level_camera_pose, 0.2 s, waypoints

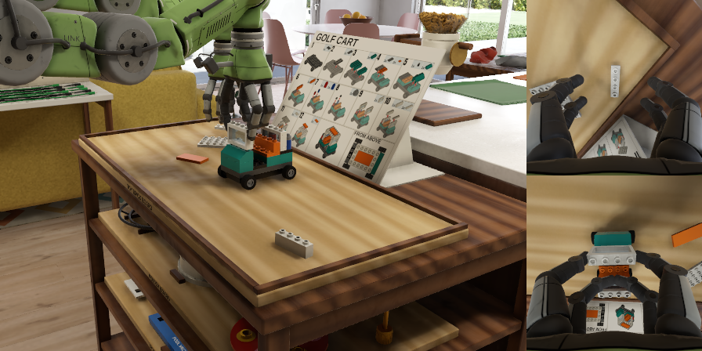R -27 279 1058, 0 100 0, -59 0 81, 56, tips 19 -39 146, 18 33 146, -18 5 139, -18 -5 139. L -91 341 1435, 0 100 -1, 45 1 89, 91, tips 18 55 147, 18 -52 147, -18 -51 147, -18 51 147. Base. Camera 404, 0 34 94, 100 -1 0
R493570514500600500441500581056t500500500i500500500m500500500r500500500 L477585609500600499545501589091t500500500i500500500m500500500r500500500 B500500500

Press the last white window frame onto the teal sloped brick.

R493570515500600500441500580042t500537488i500451477m500483490r500517490 L477590609500600500545500589075t500492500i500511496m500511495r500489494
